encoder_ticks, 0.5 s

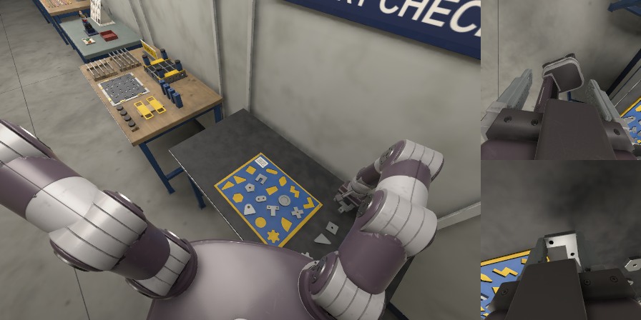R joints 30 51 27 79 -1 22 19, 429 -403 70, 1 -1 -100, -74 -67 1, 51. L joints 68 14 34 115 -1 17 -10, 169 460 195, 0 0 -100, 84 -54 0, 94. Torso joints 859. Base. Camera 15 9 877, 59 8 -80, 13 -99 0
2389,2631,2353,2950,2033,2298,2262,51,2824,2207,2432,3361,2041,2239,1929,94,859,0,0,2048

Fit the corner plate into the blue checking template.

2214,2600,2395,3003,2039,2237,2695,42,2825,2206,2432,3362,2043,2238,1926,94,859,0,0,2048
